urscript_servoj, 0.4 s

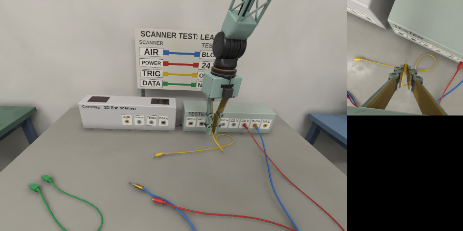R joints 76 41 112 2 27 -4, 208 -692 98, 1 0 -100, -96 -29 -1, 12. Torso joints 145. Camera 411 -67 507, -5 -87 -49, -100 3 5
servoj([1.3251, 0.7138, 1.9559, 0.0303, 0.4684, -0.0704])
rq_move(237)
set_torso([0.145])

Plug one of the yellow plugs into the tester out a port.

servoj([1.3856, 0.7951, 1.8289, -0.0095, 0.5174, 0.1898])
rq_move(255)
